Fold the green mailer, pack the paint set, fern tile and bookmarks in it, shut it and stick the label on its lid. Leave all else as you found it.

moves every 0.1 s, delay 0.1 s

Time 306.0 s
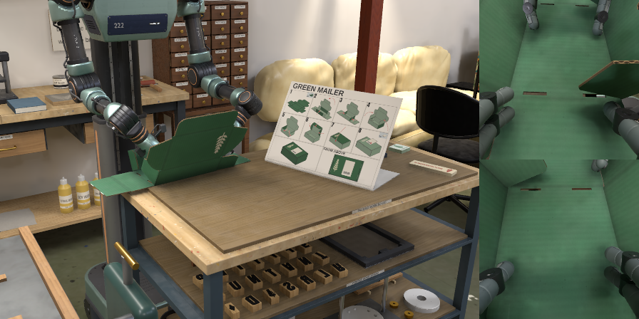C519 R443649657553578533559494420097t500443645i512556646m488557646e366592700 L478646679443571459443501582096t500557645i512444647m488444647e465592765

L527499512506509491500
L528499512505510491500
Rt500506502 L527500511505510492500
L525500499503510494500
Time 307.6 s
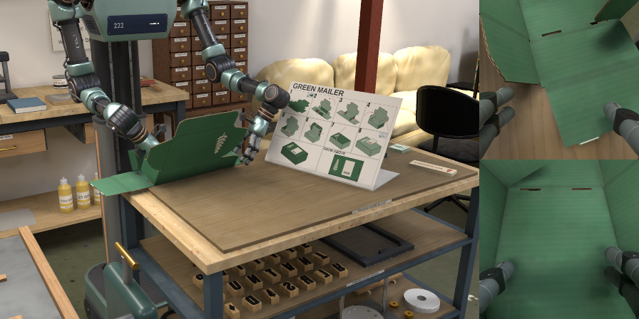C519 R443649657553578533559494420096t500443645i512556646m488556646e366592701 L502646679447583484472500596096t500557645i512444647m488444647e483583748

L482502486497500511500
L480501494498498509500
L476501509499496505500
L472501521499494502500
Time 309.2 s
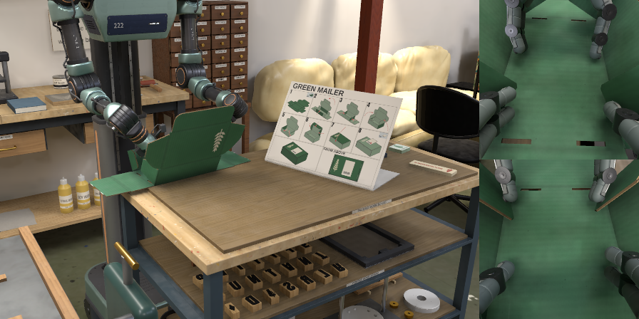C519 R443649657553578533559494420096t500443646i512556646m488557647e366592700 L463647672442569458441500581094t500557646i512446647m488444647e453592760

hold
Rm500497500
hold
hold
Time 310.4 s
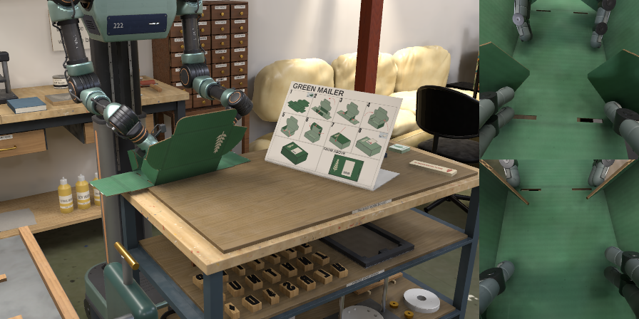C519 R443649657553578533559494420096t500443646i512556646m488556646e366592700 L471646677443571458440500580096t500557645i512444647m488444646e458593765

L517497510501500499500t500500501
L503499501501500500500i500501500
Rm500496501 Lt500499500
hold
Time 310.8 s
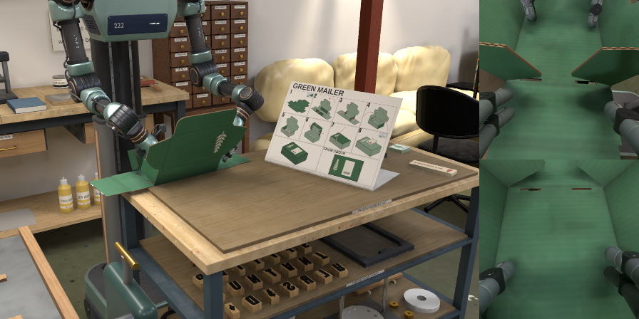C519 R443649657553578533559494419096t500443646i512556646m488556647e366592700 L479645684445572459441500580097t500558646i512444646m488443647e465592770

L500501498
hold
L501502498
hold
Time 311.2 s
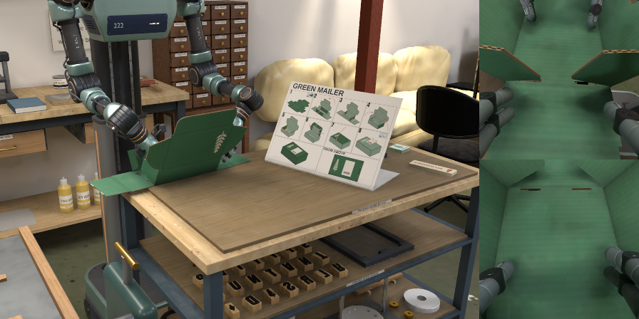C519 R443649657553578533559494420096t500443646i512556646m488556647e366592700 L479645683444572459441500580096t500557645i512444646m488444647e465592770

Rt500508500
hold
hold
Rt500508501 L503484501t500509500i500491500m500492499
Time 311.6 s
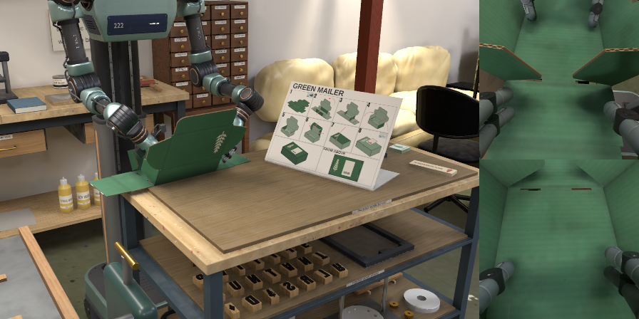C519 R443649657553578533559494419096t500443645i512556646m488556647e366592701 L479646683444572459441500580096t500557645i512444646m488444647e465592770

L507469503500500501500t500513500i500486500m500486499
Rm500495501 L507465503497500504500t500512500i500488500m500488500
L504472501494499508500
Rt500508502 L501483498492499511500
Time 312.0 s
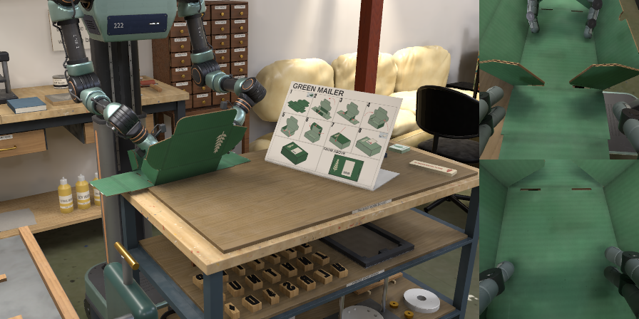C519 R443649657553578533559494419096t500443645i512556646m488556647e366592701 L481636685443571458441500580120t500569645i512432646m488432646e468591773

L500491495490499513500
L499496494489499514500
L498498494489498514500
L497500494489498514500
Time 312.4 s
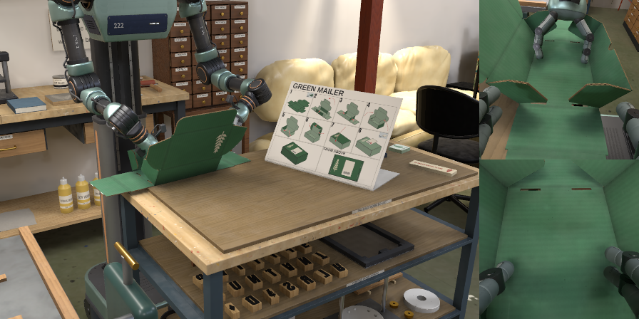C519 R443649657553578533559494419097t500442645i512556646m488556647e366592700 L481630684433553448439501580124t500571645i512430646m488430647e473590776

L496500493490498513500
L496500492490499513500
L495500490489499514500
Rt500509501 L492501485489500513500
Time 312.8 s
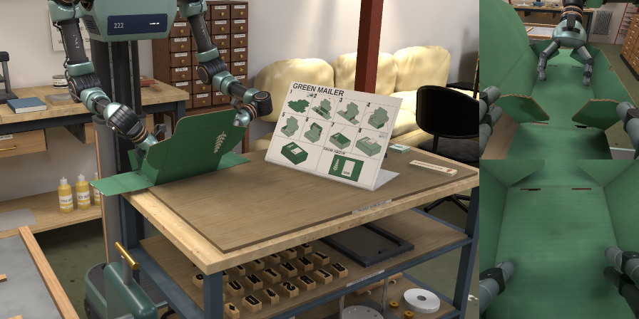C519 R443649657553578533559494420096t500442645i512556646m488556647e366592700 L479629681426531440437501578124t500571645i512430646m488430647e474590774

L487503480491500512500
L482503472495502507500
L481504469499504503500
L487502478500503500500
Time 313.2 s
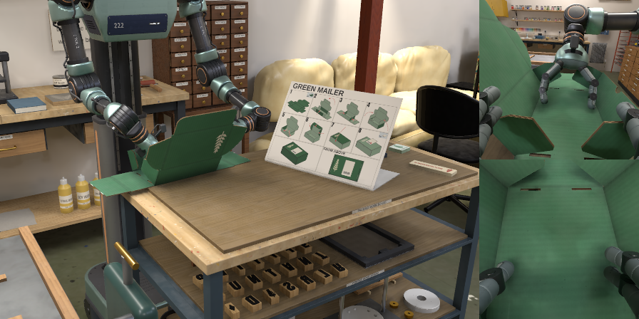C519 R443649657553578533559494420096t500443645i512556646m488556647e366592700 L474630674422510438438501578124t500571645i512430646m488430647e473590764

L495501491
Rt500509502m500495501
hold
hold
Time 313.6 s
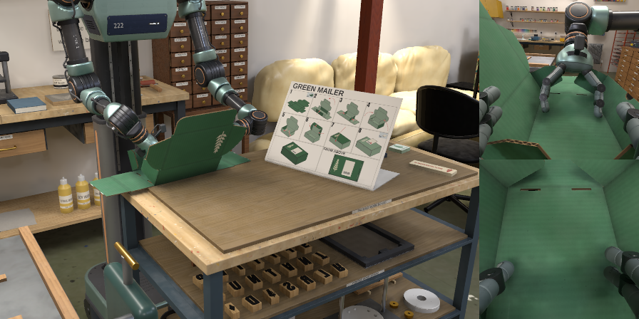C519 R443649657553578533559494419096t500443645i512556646m488556647e366592701 L471630668421510440440501580124t500571645i512430646m488430647e472590758

hold
Rt500509501 L498503502504501503500
L496506507507502505500
L495505508
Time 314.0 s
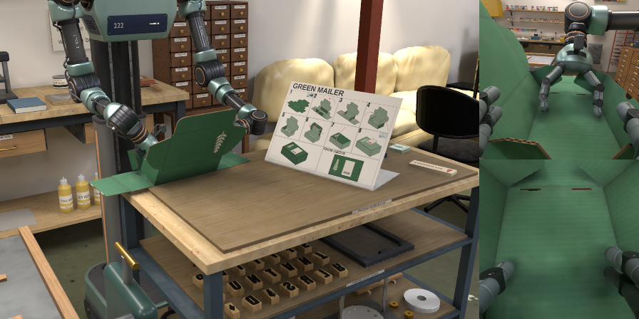C519 R443649657553578533559494420096t500442646i512556646m488556647e366592700 L471630669420510440440499580124t500571645i512430646m488430647e472590758

L494503508501501500500
L493504509499500499500
L493505509499500499500
L493507508497500498500m500502500
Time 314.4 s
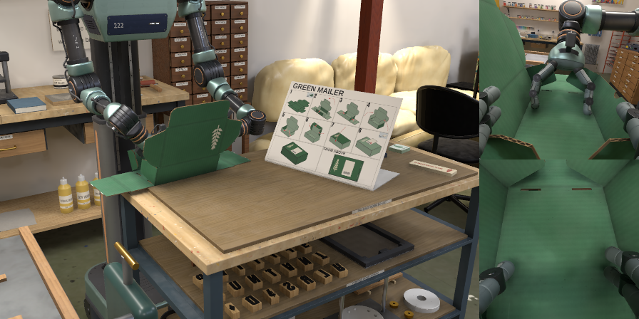C519 R443649657553578533559494420096t500443646i512556646m488556646e366592700 L468631672419511442441497581125t500571645i512430646m488429646e470590761

Rm500494501 L494509507495500496500
Rt500508501 L496507504496500498500
hold
hold
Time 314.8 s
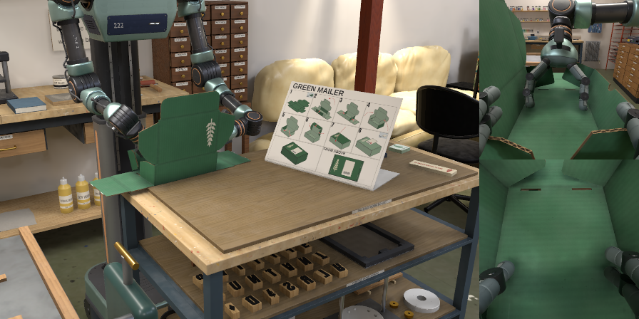C519 R443649657553578533559494420096t500443646i512556646m488556646e366592700 L466633675420510441441505581124t500571645i512430646m488430646e468591764

L500504499m500501501
Lt500496500i500505500m500506500
L499504498t500488500i500513500m500513500
L498504496t500488500i500513500m500512500
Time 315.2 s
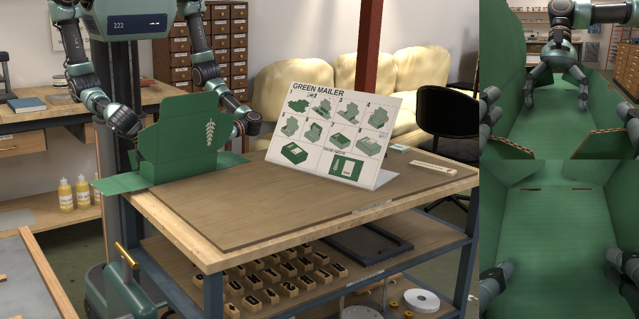C519 R443649657553578533559494420096t500443646i512556646m488556646e366592700 L466633676420510441441505581122t500570646i512431646m488432647e468591764

L497504495500500499500t500491500i500512500m500512500
L497504495t500494500i500505500m500511500
Rt500507500 L497505495t500495500i500506500m500506500
Rm500493501 L497505495499500500500t500494500i500505500m500505500
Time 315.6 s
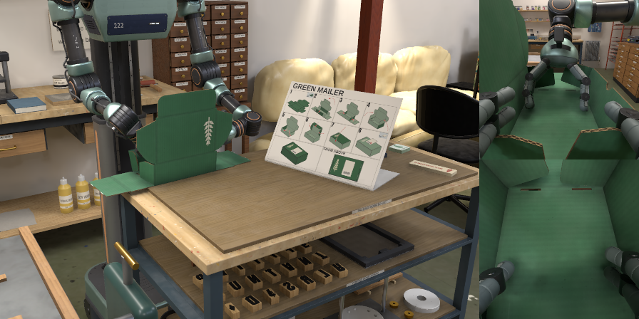C519 R443649657553578533559494420096t500443646i512556646m488556646e366592700 L465633674420511441441505581094t500557646i512446646m488446646e468591763

L496504496t500499500i500501500
Rt500507501 L496504496t500490500i500512500m500513500
L496505496500500500500t500475499i500523499m500523499
L496505495499500500500t500466495i500528497m500527497
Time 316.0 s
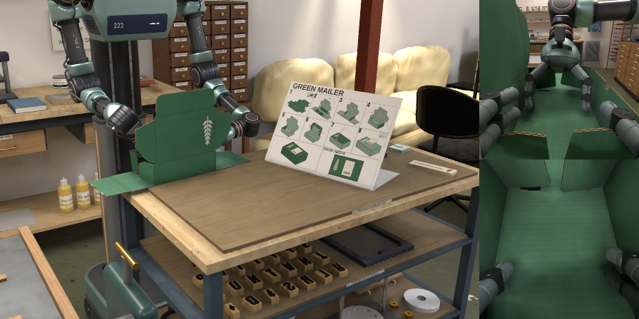C519 R443649657553578533559494419097t500442645i512556646m488556646e366592700 L464633673420511441441506581083t500552646i512451647m488452646e467591762

L496504495499500500500t500478496i500515498m500514498
Rt500508502 L496503495499500500500t500496499i500499501m500500501
L496504496500500499500t500512502i500488502m500490502
L496504496500500499500t500516503i500486502m500488502
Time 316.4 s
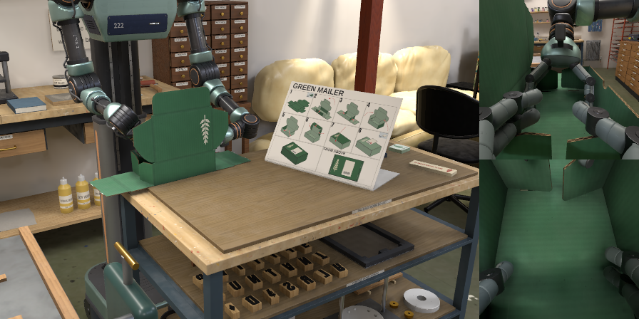C519 R443649657553578533559494419097t500442645i512556646m488556646e366592700 L463634672420510441441509580034t500523643i512473645m488471645e466591761

L497504497500500500500t500514502i500489501m500490501
L498504499t500512501i500492500m500492500
Rm500494502 Lt500509500i500494500m500494500
Lt500508500i500495500m500495500
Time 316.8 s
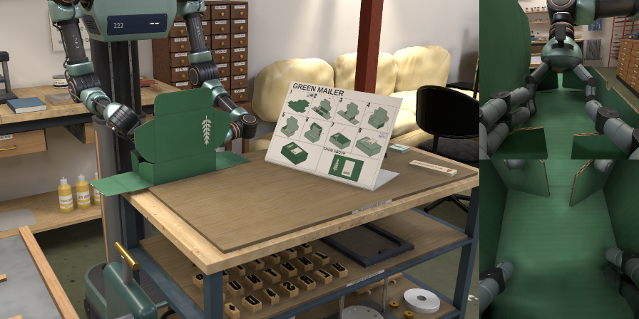C519 R443649657553578533559494420097t500442645i512556646m488556646e366592700 L462634670420511441441510580062t500538646i512459647m488459647e466591760

Rt500509502 Lt500507500m500496500
Lt500506500i500497500m500497500
Rt500508501 Lt500505500
Rt500509500i500494500m500493500 Lm500498500
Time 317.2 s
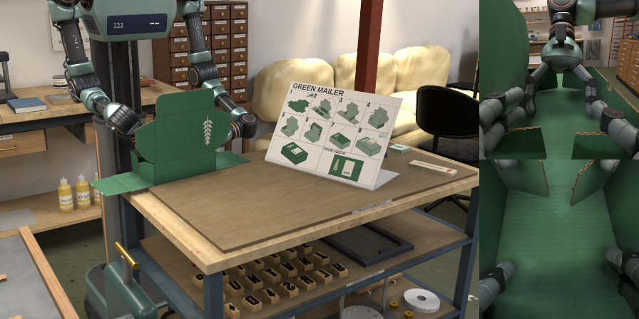C519 R443649657553578533559494420096t500443646i512556646m488556647e366592700 L462634670420511441441509580072t500543646i512454647m488455647e466591760

Rt500513499i500487499m500489499 L500507501t500504500
R497507500i500487497m500489500 L500509501
R495490499496498500500t500513499i500487491m500487500 L500510501
R493471498494494498500t500511498i500486485m500486497 L500511501i500499500
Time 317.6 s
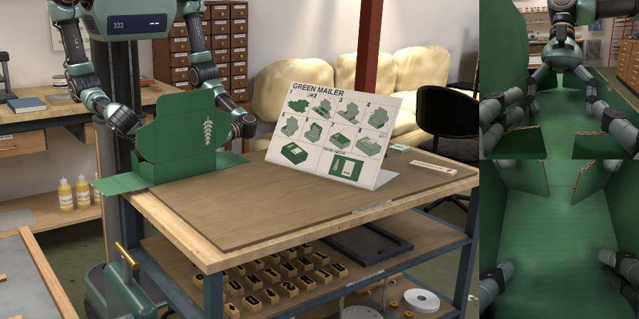C519 R443649657553578533559494420088t500446645i512545645m488556646e366592701 L462634670420510441441509580074t500545646i512453647m488454647e466591760

R492459498491491496500t500505497i500490488m500487490 Lt500504500
R487462499489488495500t500504496i500496493m500486485 Lm500498500
R483471498488486495500t500506492i500499498 L500510506
R479480496488486495500t500511488m500497494
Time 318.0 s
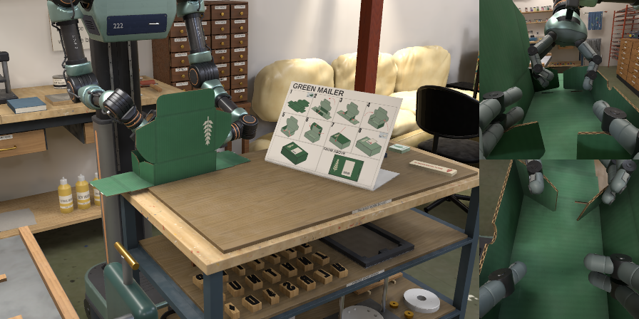C519 R439636656553580530567482428058t500458642i512531631m488535637e363593704 L462634669420511441442511581075t500545646i512453647m488454647e466591759

R474491494488486495500t500513492i500496499m500499500
R469499493488486495500t500514499i500489497m500491498
R467503492488486494500t500496501i500501500m500499499
R466505491488487494500t500496497i500504501
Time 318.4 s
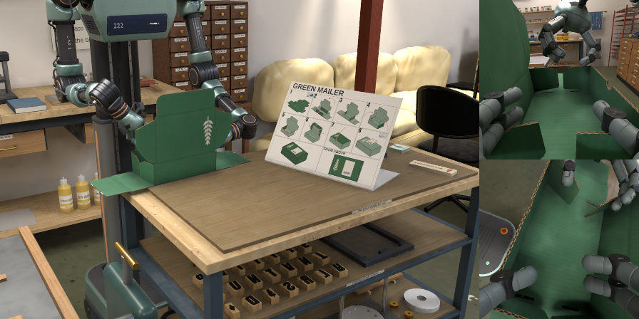C519 R428631654553581526578465448039t500472632i512527629m488529631e351593702 L462634669420511441442511581075t500545646i512453647m488453647e466591759

R465505491488487495500t500495497
R465505492488486495500t500499498
R466505492487486495500t500500499
R466506491487486495500
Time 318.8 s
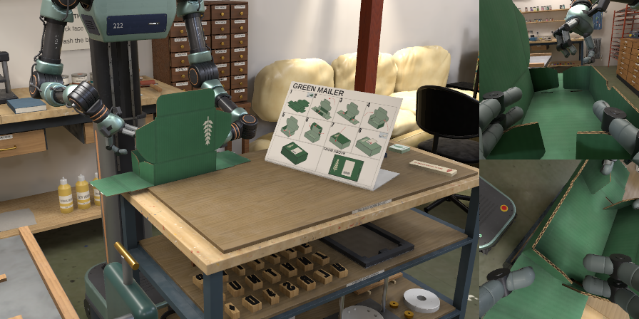C519 R414633650555581523583452471045t500468630i512530630m488530630e331589697 L462634669420511441442511580075t500545646i512453647m488453647e466591759

R466506491488487495500
R465506492488487495500
R466505492488486495500
R467508492488486495500
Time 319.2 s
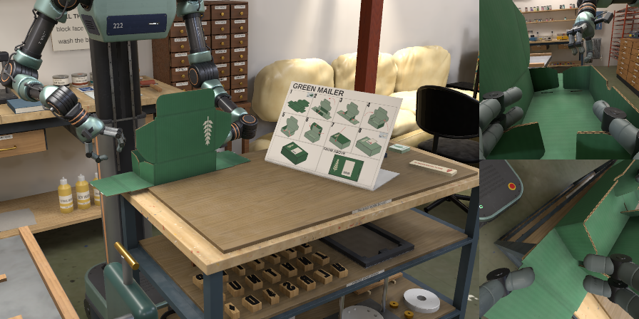C519 R399636646557580519582443497045t500468629i512531630m488530630e312580692 L462634669420511441442511580075t500545646i512453647m488453647e466591759

R471519493489488495500
R477532494492491496500
R488542497495495498500
R498542499
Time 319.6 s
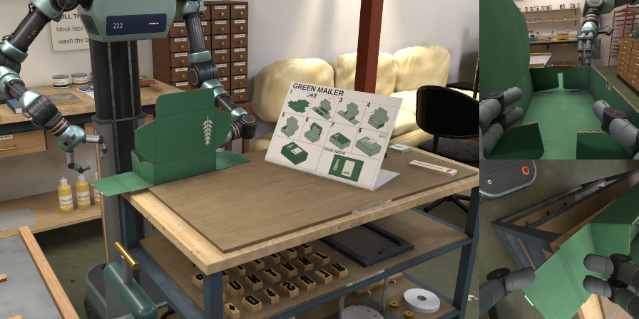C519 R386643643559579518576438520045t500468629i512531630m488530630e302572689 L462634669420511441442510580075t500545646i512453647m488453647e466591759

R502527501
hold
hold
R501500501
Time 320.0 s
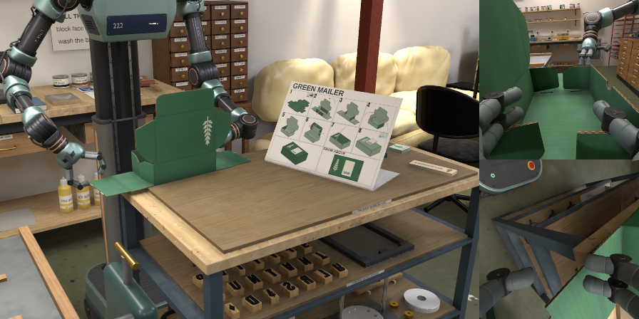C519 R385655642560578517575438522045t500468629i512531630m488530630e309578692 L462634669420511441442510580075t500545646i512453647m488453647e466591759

hold
R502499500
R507497496
R512495491
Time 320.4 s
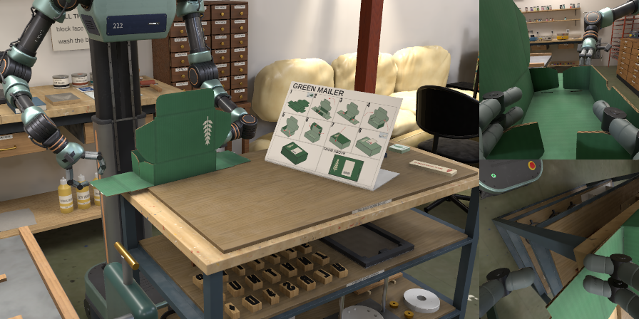C519 R385655642559579517575438522045t500468629i512531630m488530630e309578692 L462634669420511441442510580075t500545646i512453647m488453647e466591759

R515495488
R515494488
R514490491500499499500
R512484494501497498500
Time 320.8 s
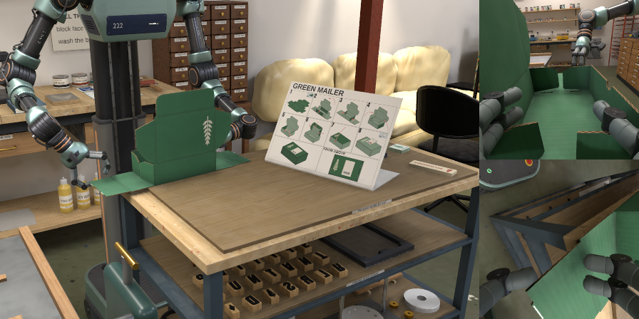C519 R391653637560578517575438522045t500468629i512531630m488530630e313580690 L462634669420511441442510580075t500545646i512453647m488453647e466591759

R509477496502494494500
R508472497504491489500
R510469500505490486500
R515468502506491485500
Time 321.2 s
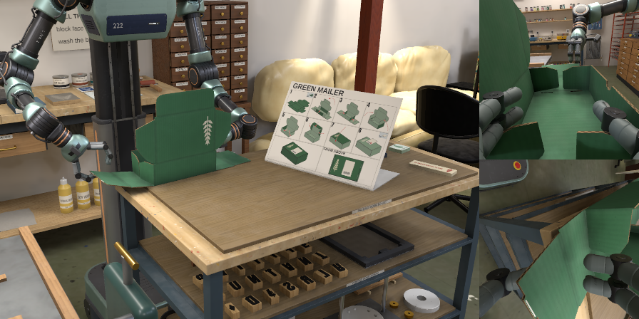C519 R394643636566571526565429526045t500468630i512531630m488530630e313579685 L462634669420511441442511580075t500545646i512453647m488453647e466591759

R519469504507492485500
R521472505507492485500
R522476505508492486500t500501500
R521480504508492486500
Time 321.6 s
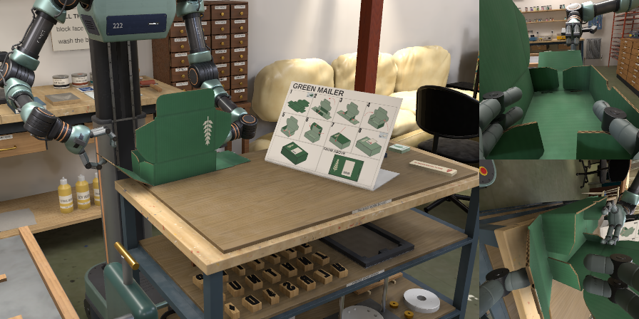C519 R401630638575552540545415525046t500468630i512531630m488530630e316580680 L462634669420511441442510580076t500545646i512453647m488453647e466591759

R522482504508492486500
R524485505509492487500
R526486506510494486500t500502500
R527488506510497486500
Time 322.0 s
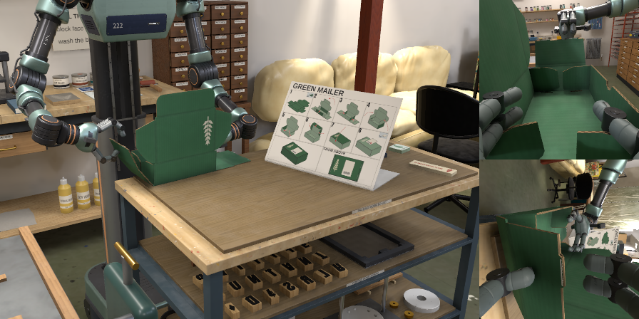C519 R410623640578531555525405518045t500468630i512531630m488530630e327584676 L462634669420511441442511580076t500545646i512453647m488453647e466591759

R529491506510499486500
R530495505510500486500
R521507503508500488500
R509520501505500493500t500499500
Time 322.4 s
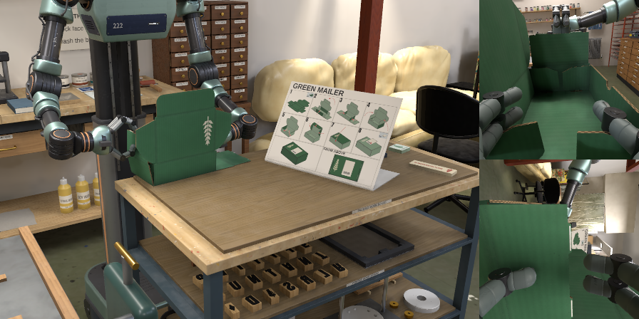C519 R421619642581505558504400504044t500470629i512531630m488530630e340587675 L462634669420511441442511580076t500545646i512453647m488453647e466591759

R501526500500500500500
R500526501496500506500
R501521501491501510500
R503515502488501512500
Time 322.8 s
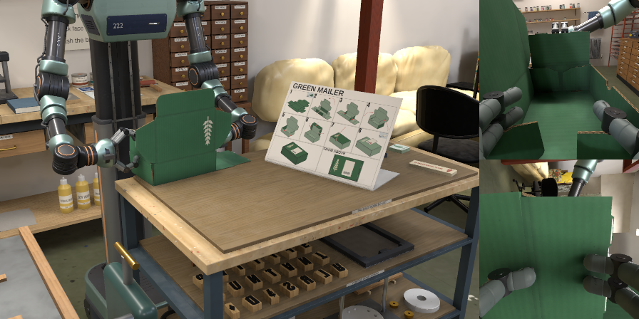C519 R422630642581507558505400505044t500469629i512531630m488530630e348587671 L462634669420511441442511581076t500545646i512453647m488453647e466591759

R504510502485501513500
R506507502484501513500
R506505502484501512500
R507504502484502511500i500499501
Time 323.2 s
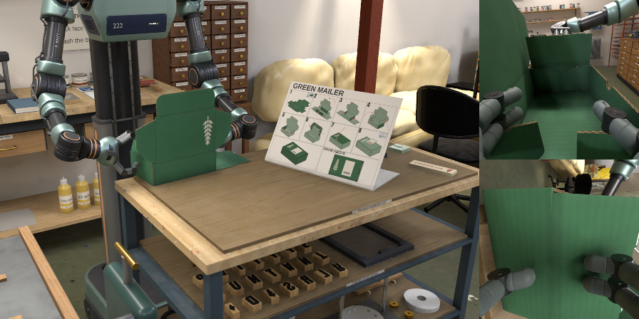C519 R423635642578533553523406525045t500469629i512531630m488530630e344588676 L462634669420511441442511580076t500545646i512453647m488453647e466591759

R507504502483503510500
R508504501483503510500
R506503501489502507500i500497501
R504502501495501503500
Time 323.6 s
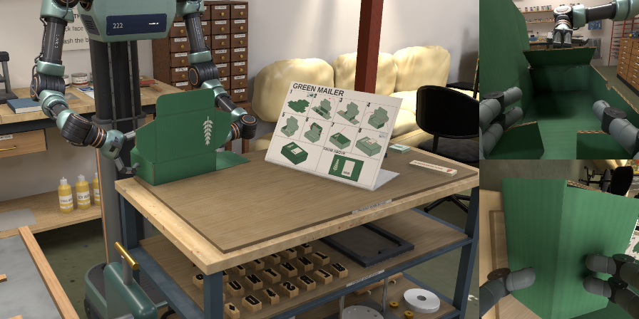C519 R425636642573555541536418545045t500469629i512532630m488530630e340590683 L462634669420511441442511580076t500545646i512453647m488453647e466591759

Ri500497501
R502502500500500500500
Ri500496501
hold
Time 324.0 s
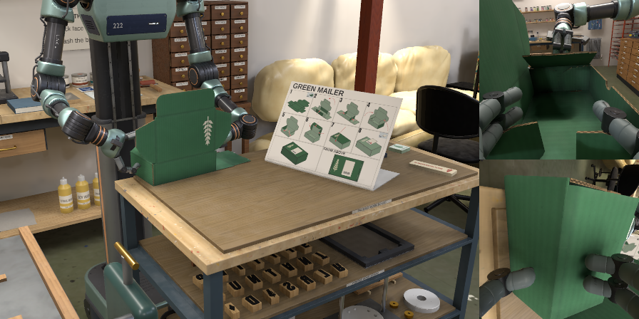C519 R425637642573556539537420547045t500469629i512532631m488530630e340590685 L462634669420511441442511580076t500545646i512453647m488453647e466591759

Rt500503500i500496500m500498500
R504504500497501505500t500506500i500495499m500495500
R506507499492503511500i500496499
R507510498489504515500t500504500i500495499m500495500
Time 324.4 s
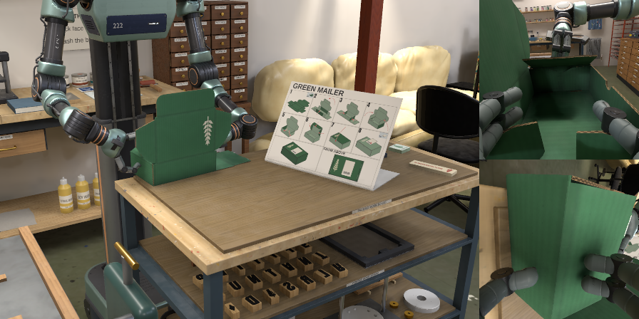C519 R426637642571560537541423549039t500473629i512531631m488527630e341590685 L462634669420511441442511580076t500545646i512453647m488453647e466591759

R507513497489504516500i500499500m500495500
R507514496490504517500t500502500m500495500
R506515496490504517500m500500501
R505515496490504517500t500502500i500501500
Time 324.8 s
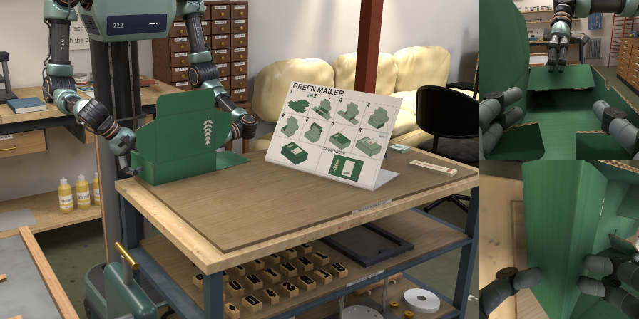C519 R428642640557579522558442557035t500476629i512530630m488525630e348592691 L462634669420511441442511580076t500545646i512453647m488453647e466591759

R504517497490504517500t500502500m500499500
R504516497490503517500t500502500m500499499
R503515497491503515500t500502500
R502512497493502511500m500499500
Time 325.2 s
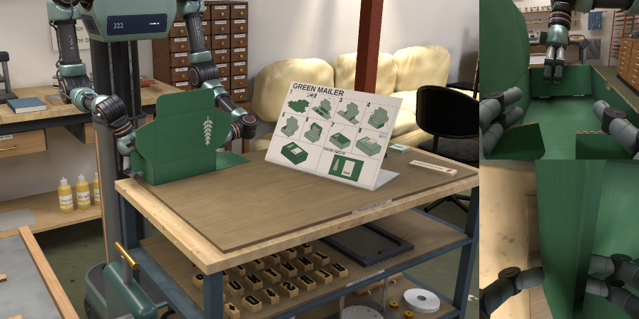C519 R429648638539592507572465560035t500478629i512531630m488528631e359593698 L462634669420511441442511580075t500545646i512453647m488453647e466591759

R500509498m500499500
R499507499
R498506499t500497500i500499500
R499504499t500503497i500494498m500493498
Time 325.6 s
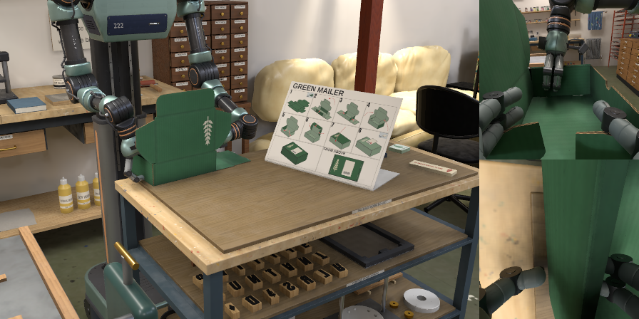C519 R429652637533595502575473561034t500479629i512531630m488529631e364593700 L462634669420511441442511581075t500545646i512453647m488453647e466591759

Rt500510494i500488496m500487495
R500501500t500516491i500484494m500483493
R499501499
Rt500512494i500487495m500485494
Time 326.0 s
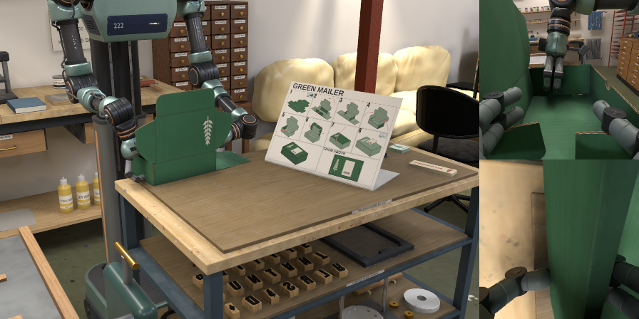C519 R429652637533595502575473561023t500484626i512525629m488524629e364593700 L462634669420511441442511580075t500545646i512453647m488454647e466591759

R498501499
Rt500512494i500486495m500484494
Rt500512494i500485495m500483494
R499501499t500513493
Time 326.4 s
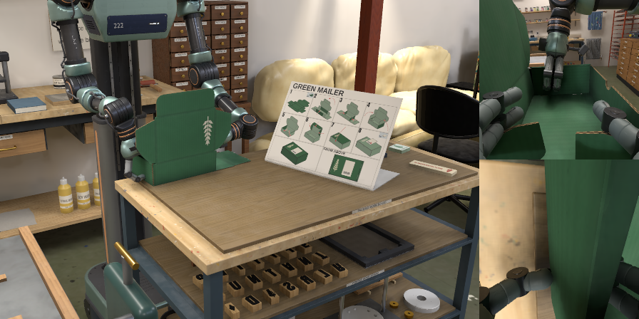C519 R428652637532595502575473561020t500486626i512523628m488522629e364593700 L462634669420511441442511580075t500545646i512453647m488453647e466591759

R499502499
R499501499502500498500t500514492i500488495m500485494
R499501499504499496500
R499500499505498494500t500514492i500488496
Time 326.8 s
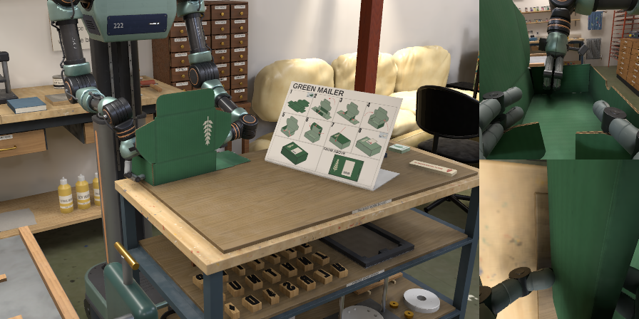C519 R428652637534594503574471560013t500488626i512519628m488518628e363593700 L462634669420511441442511580075t500545646i512453647m488453647e466591759

R499499500505498493500t500514491i500489496m500486494
R500499500505499493500t500514491i500489496m500486495
R501498500504499494500
R501497500504499494500i500489496m500485494
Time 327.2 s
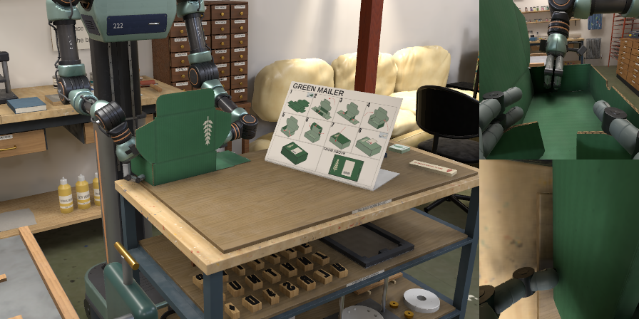C519 R428652637541591510570461560008t500491626i512516628m488516629e358593696 L462634669420511441442511581076t500546646i512453647m488453647e466591759

R500497500505499494500t500514491i500488495m500484493
R500497500505499493500t500515490i500487494m500484492
R500497500504499493500
R500497500504499494500i500486492m500483490
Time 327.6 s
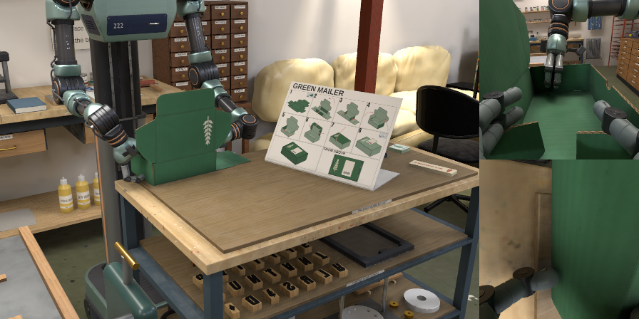C519 R428652637548586516566452558008t500491627i512516630m488516631e355593692 L462634669420511441442511581076t500546646i512453647m488453647e466591759

R500497500505498494500
R500497500505498493500
R499497499504499493500
R499496499503499494500
